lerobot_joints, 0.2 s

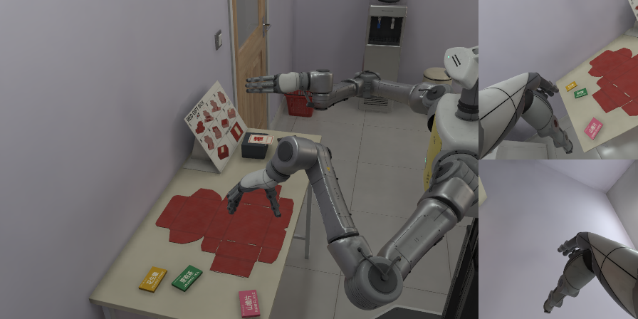R joints 56 59 -47 121 0 -44 12, 724 -160 1358, 97 -16 -20, 22 90 38, 104, tips 9 -10 133, 25 112 135, 6 113 135, -11 113 131. L joints 43 69 -12 125 66 -98 48, 595 369 1252, 0 0 -100, -100 0 0, 104, tips 9 10 133, 25 -112 135, 7 -113 135, -11 -113 131. Torso joints 824. Base. Camera 328 1319 2064, 26 -79 -55, -96 -28 -5
{"right_j1.pos": 56.1, "right_j2.pos": 59.0, "right_j3.pos": -47.1, "right_j4.pos": 120.8, "right_j5.pos": -0.3, "right_j6.pos": -44.0, "right_j7.pos": 12.1, "right_grip.pos": 100, "right_thumb_x.pos": 8.7, "right_thumb_y.pos": -10.1, "right_thumb_z.pos": 133.0, "right_index_x.pos": 24.8, "right_index_y.pos": 112.4, "right_index_z.pos": 134.9, "right_middle_x.pos": 6.5, "right_middle_y.pos": 112.8, "right_middle_z.pos": 135.3, "right_ring_x.pos": -11.4, "right_ring_y.pos": 113.2, "right_ring_z.pos": 131.3, "left_j1.pos": 43.0, "left_j2.pos": 69.0, "left_j3.pos": -11.9, "left_j4.pos": 124.7, "left_j5.pos": 66.0, "left_j6.pos": -98.4, "left_j7.pos": 48.2, "left_grip.pos": 100, "left_thumb_x.pos": 8.8, "left_thumb_y.pos": 9.9, "left_thumb_z.pos": 133.1, "left_index_x.pos": 24.9, "left_index_y.pos": -112.5, "left_index_z.pos": 134.8, "left_middle_x.pos": 6.5, "left_middle_y.pos": -112.6, "left_middle_z.pos": 135.3, "left_ring_x.pos": -11.4, "left_ring_y.pos": -113.2, "left_ring_z.pos": 131.3, "t1.pos": 823.6, "forward.pos": 0.0, "left.pos": 0.0, "turn_left.pos": 0.0}

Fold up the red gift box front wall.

{"right_j1.pos": 53.4, "right_j2.pos": 57.2, "right_j3.pos": -46.9, "right_j4.pos": 122.6, "right_j5.pos": 12.8, "right_j6.pos": -60.5, "right_j7.pos": 25.1, "right_grip.pos": 100, "right_thumb_x.pos": 8.8, "right_thumb_y.pos": -9.9, "right_thumb_z.pos": 133.1, "right_index_x.pos": 24.9, "right_index_y.pos": 112.2, "right_index_z.pos": 134.9, "right_middle_x.pos": 6.5, "right_middle_y.pos": 112.7, "right_middle_z.pos": 135.4, "right_ring_x.pos": -11.4, "right_ring_y.pos": 113.0, "right_ring_z.pos": 131.4, "left_j1.pos": 43.0, "left_j2.pos": 69.0, "left_j3.pos": -12.0, "left_j4.pos": 124.7, "left_j5.pos": 66.0, "left_j6.pos": -98.3, "left_j7.pos": 48.2, "left_grip.pos": 100, "left_thumb_x.pos": 8.8, "left_thumb_y.pos": 9.9, "left_thumb_z.pos": 133.1, "left_index_x.pos": 24.9, "left_index_y.pos": -112.5, "left_index_z.pos": 134.8, "left_middle_x.pos": 6.5, "left_middle_y.pos": -112.6, "left_middle_z.pos": 135.3, "left_ring_x.pos": -11.4, "left_ring_y.pos": -113.2, "left_ring_z.pos": 131.3, "t1.pos": 824.3, "forward.pos": 0.0, "left.pos": 0.1, "turn_left.pos": 0.0}
